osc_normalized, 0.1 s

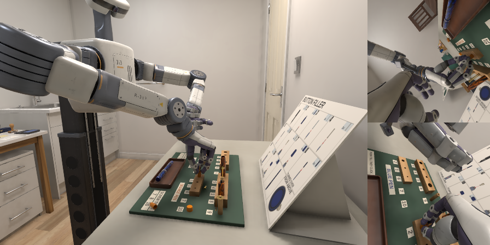R 469 -201 850, 0 0 -100, 71 71 0, 1, tips 15 37 124, 24 51 125, 6 57 125, -10 43 56, -22 42 51. L 477 -120 980, 77 -64 0, 64 77 0, 30, tips 15 -24 124, 24 -69 126, 6 -69 125, -10 -40 66, -22 -39 60. Base. Camera 570 -825 1121, -22 96 -18, 97 22 -3

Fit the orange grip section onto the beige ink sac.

[0.002, -0.006, 0.031, 0.000, 0.000, 0.000, 1.00, 0.000, 0.000, 0.000, 0.000, 0.000, 0.000, 0.000, 0.000, 0.000, 0.000, 0.000, 0.000, 0.000, 0.000, 0.000, 0.000, 0.000, 0.000, 0.000, 0.000, 0.000, 0.38, 0.000, 0.000, 0.000, 0.000, 0.000, 0.000, 0.000, 0.000, 0.000, 0.000, 0.000, 0.000, 0.000, 0.000, 0.000, 0.000, 0.000, 0.000]
